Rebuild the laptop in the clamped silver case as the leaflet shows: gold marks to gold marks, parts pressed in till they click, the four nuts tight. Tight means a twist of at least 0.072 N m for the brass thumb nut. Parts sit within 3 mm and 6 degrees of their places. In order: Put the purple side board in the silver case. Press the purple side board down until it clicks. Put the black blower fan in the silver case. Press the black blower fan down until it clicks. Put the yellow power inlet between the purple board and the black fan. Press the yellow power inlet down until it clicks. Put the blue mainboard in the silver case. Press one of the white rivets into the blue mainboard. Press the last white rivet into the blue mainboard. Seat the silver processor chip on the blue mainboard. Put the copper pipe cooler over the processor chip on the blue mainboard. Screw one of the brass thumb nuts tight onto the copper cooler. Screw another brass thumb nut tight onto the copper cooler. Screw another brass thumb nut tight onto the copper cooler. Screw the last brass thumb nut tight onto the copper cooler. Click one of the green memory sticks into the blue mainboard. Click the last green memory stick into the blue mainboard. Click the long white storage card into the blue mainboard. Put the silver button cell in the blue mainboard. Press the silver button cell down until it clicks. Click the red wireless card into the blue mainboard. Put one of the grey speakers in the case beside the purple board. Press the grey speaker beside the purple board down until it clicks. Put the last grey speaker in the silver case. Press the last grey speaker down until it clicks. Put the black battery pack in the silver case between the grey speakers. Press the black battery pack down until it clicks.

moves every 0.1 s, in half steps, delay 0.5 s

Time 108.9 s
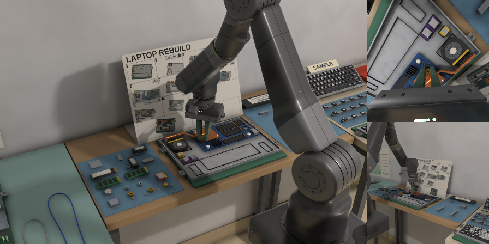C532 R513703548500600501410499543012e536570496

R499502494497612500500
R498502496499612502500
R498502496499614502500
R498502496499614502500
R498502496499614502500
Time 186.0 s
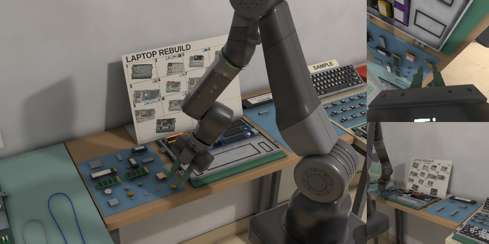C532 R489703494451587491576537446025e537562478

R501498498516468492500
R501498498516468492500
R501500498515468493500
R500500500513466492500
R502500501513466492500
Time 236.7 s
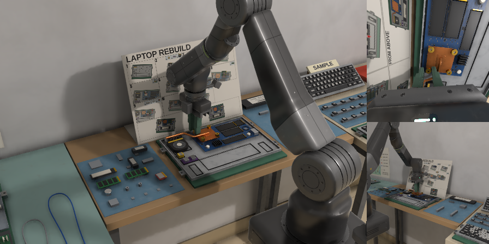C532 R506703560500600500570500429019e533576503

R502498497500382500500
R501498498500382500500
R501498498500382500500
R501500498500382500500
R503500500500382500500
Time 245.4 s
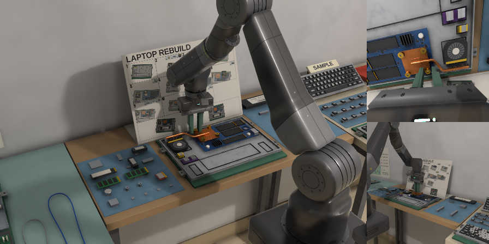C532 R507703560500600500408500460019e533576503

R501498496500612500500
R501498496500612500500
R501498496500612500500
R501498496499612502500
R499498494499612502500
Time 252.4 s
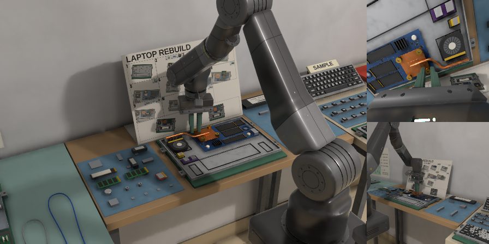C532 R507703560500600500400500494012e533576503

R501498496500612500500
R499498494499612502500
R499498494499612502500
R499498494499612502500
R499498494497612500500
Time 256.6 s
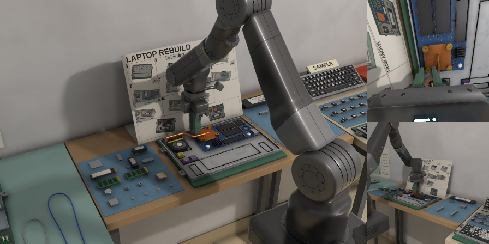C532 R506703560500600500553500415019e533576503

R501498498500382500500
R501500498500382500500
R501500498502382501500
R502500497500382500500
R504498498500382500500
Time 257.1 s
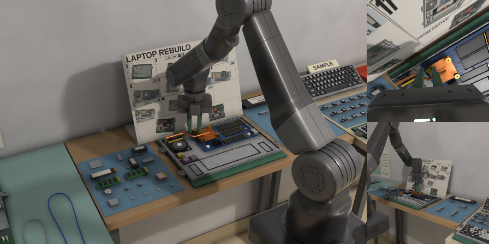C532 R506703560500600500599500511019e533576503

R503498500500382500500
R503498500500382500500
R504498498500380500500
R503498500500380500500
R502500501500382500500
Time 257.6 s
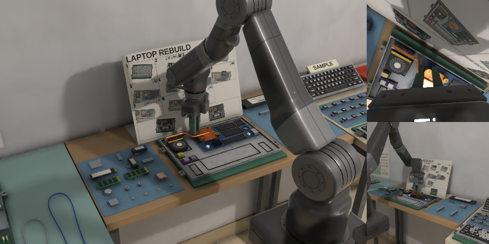C532 R506703560500600500544500590019e533576503

R503500500500382500500
R503498500500388500481
R503498500500418500500
R500498500500460500500
R501498498502524501500
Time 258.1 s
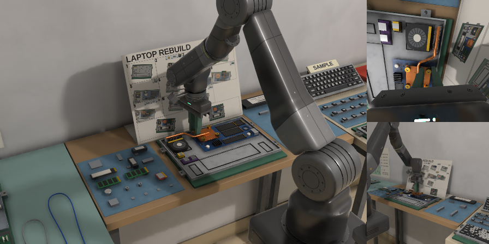C532 R507703560500600500430500572019e533576503

R501498498502580501500
R501498498499604502500
R502498497499608502500
R502498497500608500500
R502498497500606500500
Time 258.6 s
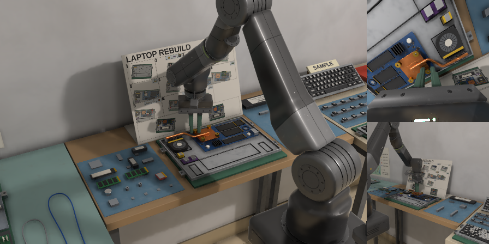C532 R507703560501600500400501497013e533576503

R501498496498606499500
R501498496498608499500
R501498496500608500500
R501498496500608500500
R501498496499608502500
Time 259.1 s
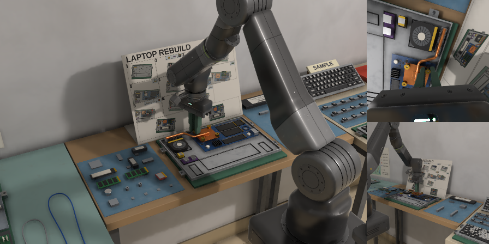C532 R507703560500600500435500576012e533576503

R499498494499608502500
R499498494497606500500
R499498494497606500500
R499498494499608502500
R499498494499608502500
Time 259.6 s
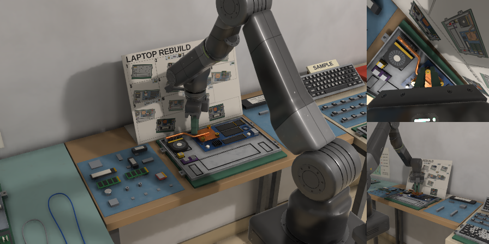C532 R506703560500600501530499595012e533576503

R498498496499608502500
R498498496499608502500
R497498498499608502500
R498498499499608502500
R498498499500608500500
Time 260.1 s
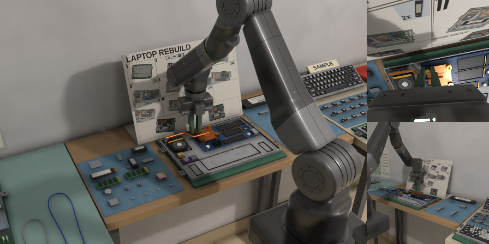C532 R507703560500600500597500525012e533576503

R498498499500608500500
R500498500502608501500
R500498500502600501500
R503498500500564500500
hold
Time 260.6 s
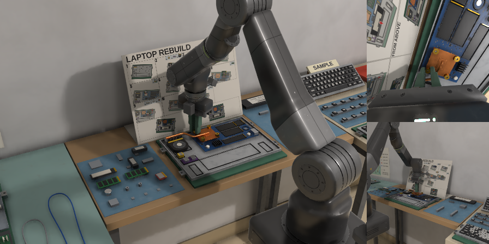C532 R507703560500600500579500438012e533576503

R501498498500504500500
hold
hold
R503498500500542500500
R503498500500580500500
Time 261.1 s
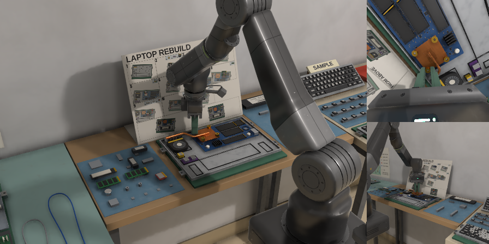C532 R506703560500600500493500400012e533576503

R501498498500560500500
R501498498
hold
hold
R501498498500524500500
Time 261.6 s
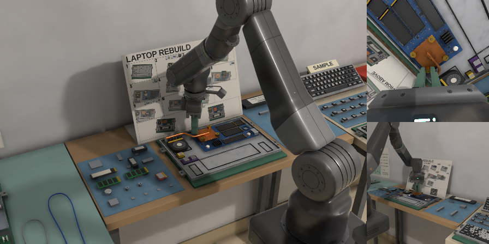C532 R506703560500600500479500402012e533576503

R501498498500542500500
R501498498500532500500
hold
hold
R501498498500500500510
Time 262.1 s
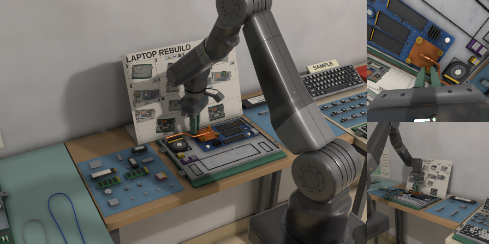C532 R507703560500600500455500411012e533576503

R501498498500500500507
hold
hold
hold
hold
R501496498
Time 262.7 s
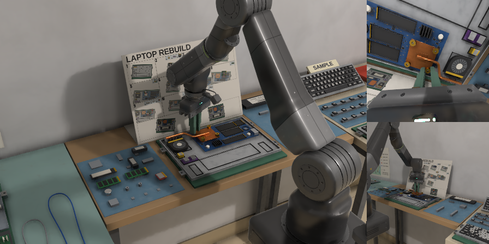C532 R507703560500600500438500422012e533576503

R501480498
R497464493502496501500
R480458473502484501500
R456462451500468500506
R439478431498456499500
R429494421500450500500
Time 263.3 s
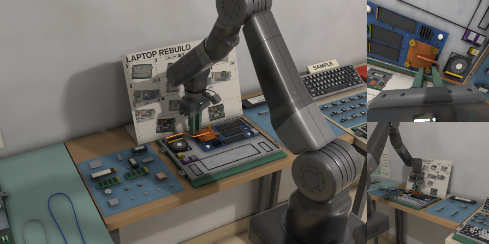C532 R507703560500600500438500422019e533576503

R424500418500446500500
R425498416499446502500
R428498416499446502500
R427498417499446502500
R427498417499446502500
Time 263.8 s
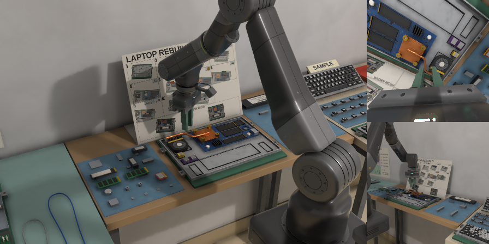C532 R498694551500600500456500410026e532571494

R428500418500446500500
R433508425500450500500
R442520436499458502500
R467532461499476502500
R489536485499492502500
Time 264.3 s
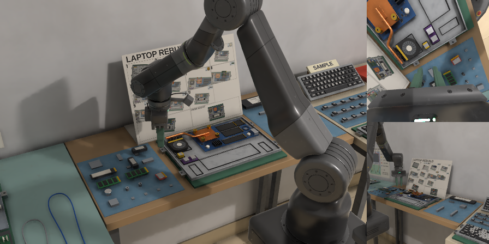C532 R479695531500600500500500400025e523571481

R501524498
R502508501
hold
hold
hold
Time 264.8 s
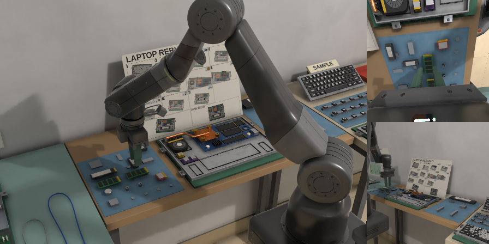C532 R461699511500600500544500410025e514574473

R502510497500498500500
R502520497
R503524500
R503520500
R503512500
hold
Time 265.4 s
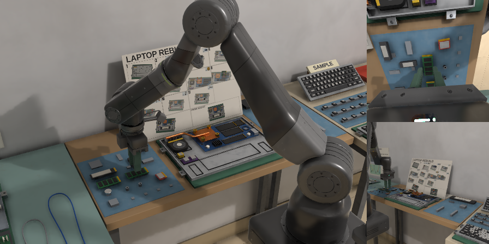C532 R460702510500600500545500411025e512576474

R503500500500500500474
hold
hold
hold
hold
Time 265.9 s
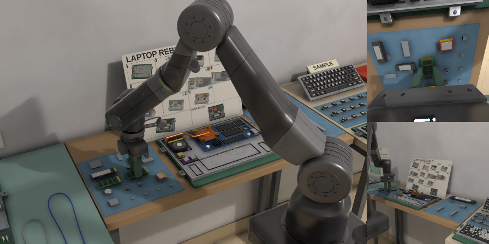C532 R461708510500600500546500411025e509579475

hold
hold
hold
R503484500
R504466501
R518454513
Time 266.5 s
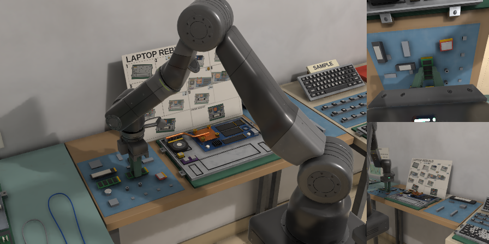C532 R461708510500600500546500411021e509579475

R534452527
R556468545
R573486560
R580496567
R581498566
R581498566
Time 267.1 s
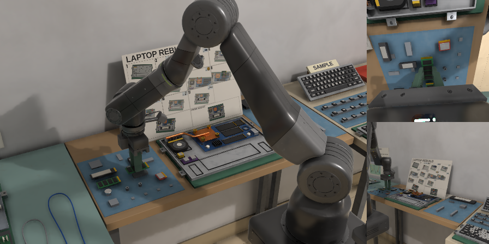C532 R461703511500600500546500411021e513575474

R582498567
R582498567
R581498566
R581498566501500498500
R581498566
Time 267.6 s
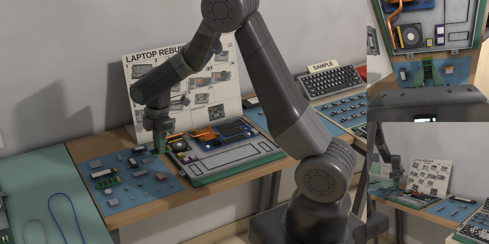C532 R480698527500600499546499411021e524571482

R581498566
R581498566
R579498565
R579498565
R578504563
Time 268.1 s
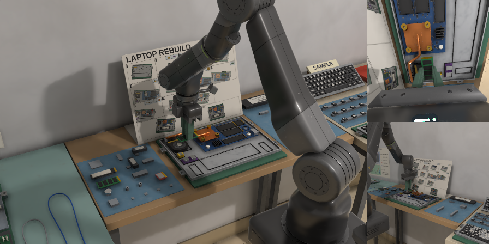C532 R502698546500600499546499411021e533570493

R569510558
R543522536
R518530513
R504524501
R501508498
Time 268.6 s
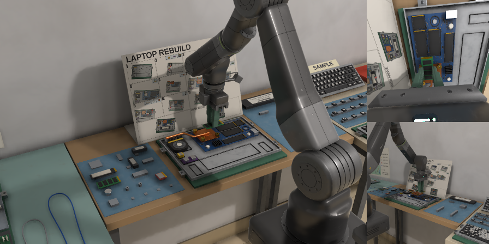C532 R521698562500600499546499411021e543571503

R500500497
R500500497
hold
hold
R500502497
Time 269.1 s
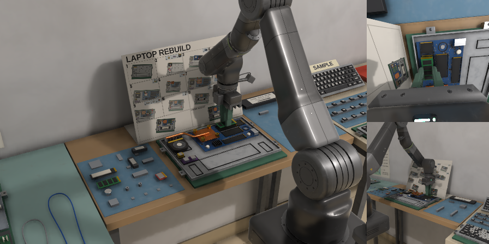C532 R534703572500600499546499411021e546576512

R501506496
R502508497
R501508498
R501510498
R501514498
R501522498
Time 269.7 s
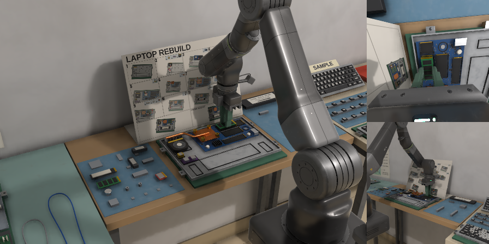C532 R534704572500600500546499411021e546576512

R501526498
R501526498
hold
R500514500
R500502500
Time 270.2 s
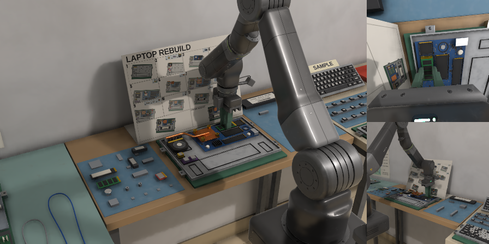C532 R534706572500600500546500411021e546577513

R500498500
R500494500
hold
hold
hold
R501496498501500498510
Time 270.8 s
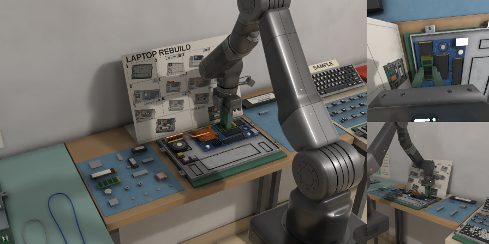C532 R534706572500600500546500411021e546577513

R501496498501500498505
hold
hold
hold
hold
hold
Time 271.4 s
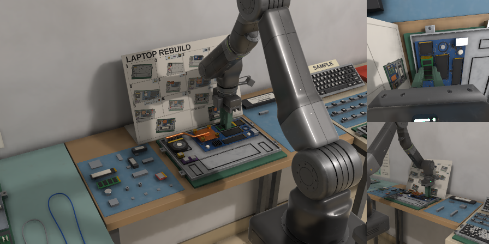C532 R534706572501600500546500411022e546577512

hold
R501496498
R500482497
R493468493
R467468474
R441478452
R424488438
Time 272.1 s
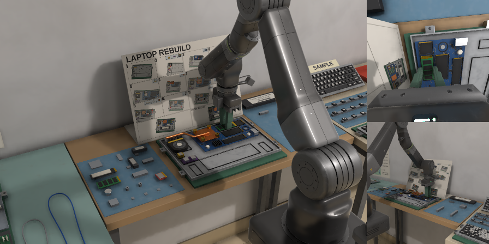C532 R534705572501600500546500411026e546577512

R419496434
R416500435
R418500433499500502500
R418498433
R418498433
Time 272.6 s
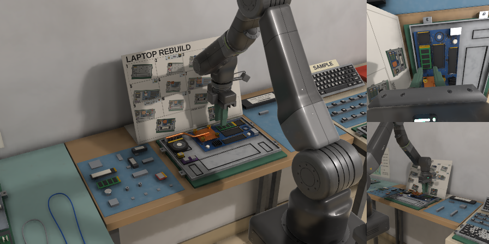C532 R527699567501600500545500411026e544573506

R416500435
R416500435
R419498434
R419498434
R419500434
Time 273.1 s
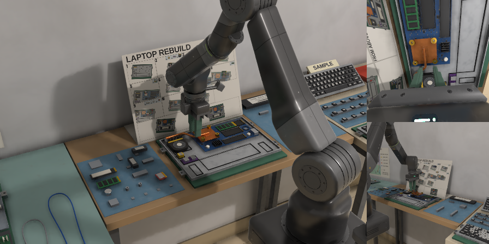C532 R506699551501600500545500411026e533571495

R418500433
R418498433
R419498434
R419498434
R419498434
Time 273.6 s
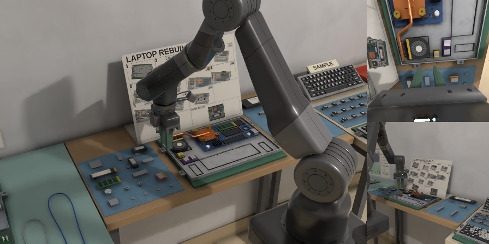C532 R483699533501600500545500411026e523572484

R421498435499500502500
R426500439
R447510457
R470518476
R488514489
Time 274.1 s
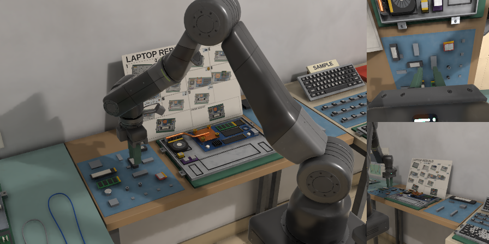C532 R458699513501600500545500411026e512576474

R498506496
hold
hold
hold
hold
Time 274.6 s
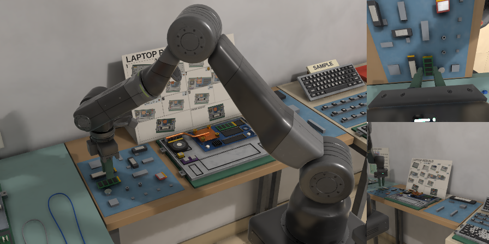C532 R441702500501600500545499411026e503582468

R503508500500502503500
R504518498
R506524499
R503522500
hold
R503502500
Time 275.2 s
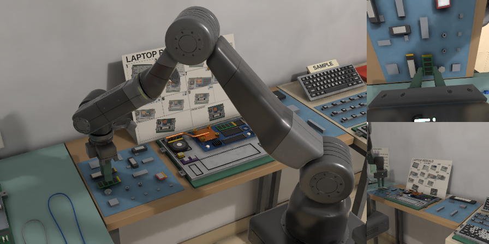C532 R440703500500600500545500411026e503583467

R503500500500500500474
hold
hold
hold
hold
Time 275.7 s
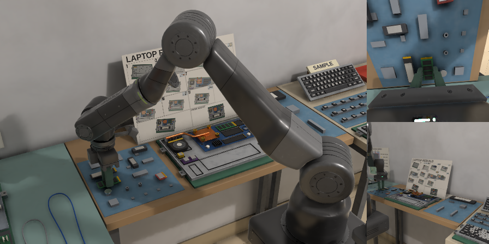C532 R441708500499600500545500410026e501585468

hold
R503482500
R506462502
R524450515
R546454528
R569470545
R586488555
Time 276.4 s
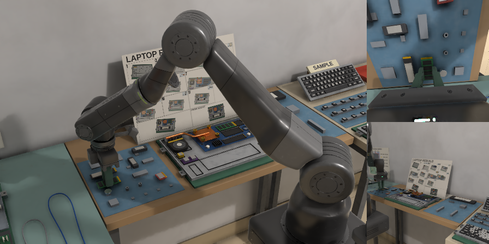C532 R441708499500600500545500410021e501585468

R594498561
R594498561
R594498561
R595498559
R594498561
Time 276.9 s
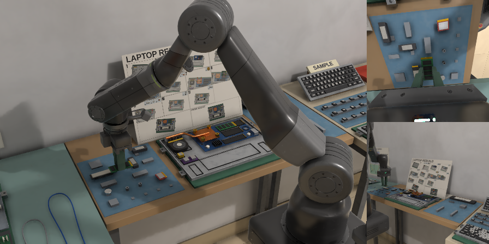C532 R452698507499600499545500410021e509577470

R593498560
R594498561
R595498559501500498500
R594498561
R593498560
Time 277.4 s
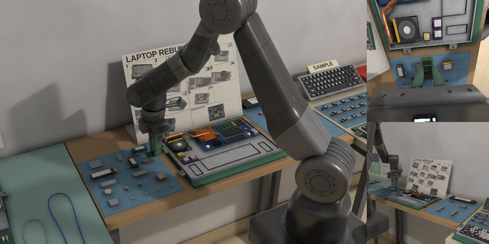C532 R478698524499600499545500411021e521571479

R593498560
R595498559
R595498559
R593498560
R589502557
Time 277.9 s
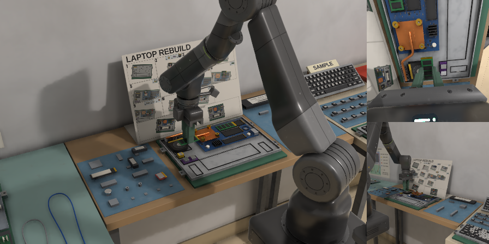C532 R500698539499600499545500411021e533568489

R583508553501500498500
R554522534
R524532515
R506524502
R501510498
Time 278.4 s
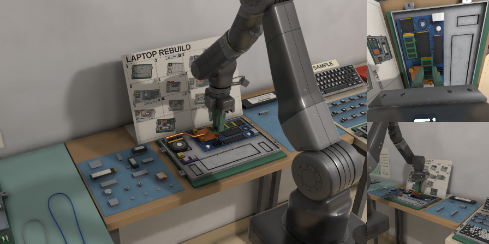C532 R528698557499600499545500411021e545568499

hold
hold
hold
hold
hold
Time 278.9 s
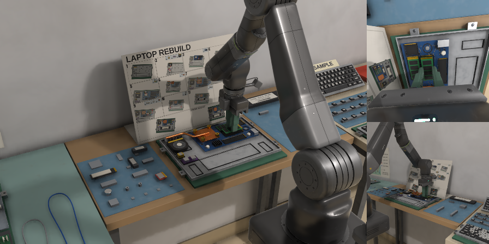C532 R538703564500600500545500411021e549572507

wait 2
R500502497
R500506497
R501508498
R501508498
R500510500
R500514500
R500520500
R500526500
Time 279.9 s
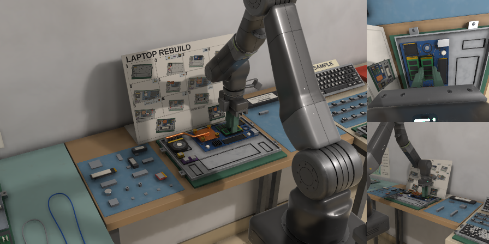C532 R538704563500600500545500411021e548572508

R498526499
R498524499
R498514499
R500502500
R500496500
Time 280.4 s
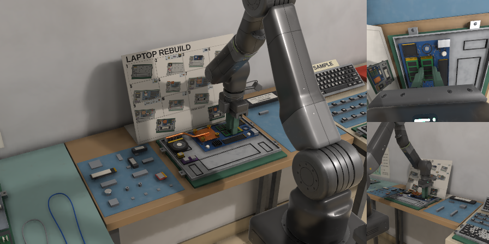C532 R538706563500600500545500411021e548573509

R500494500
hold
hold
R498494499
R498496499502500501510
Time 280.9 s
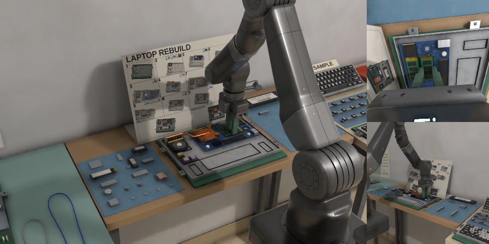C532 R538706563500600500545500411021e548573508

R498496499502500501505
hold
hold
hold
hold
R501496498
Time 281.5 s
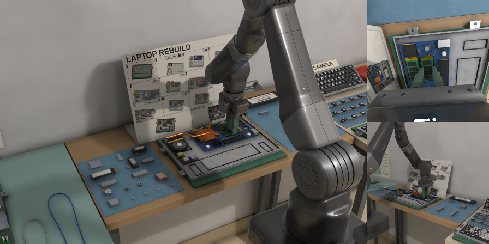C532 R538706563500600500545500411021e548573508

R500482497
R495470494
R467468481
R437476464
R417486455
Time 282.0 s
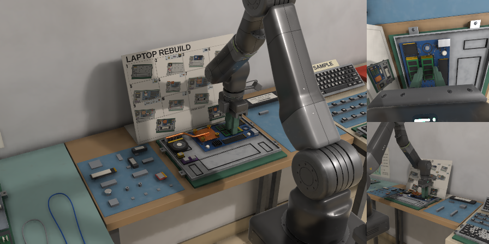C532 R538705564500600500545500411026e548573508

R409496452
R408500450
R409500449
R409498449
R408498450
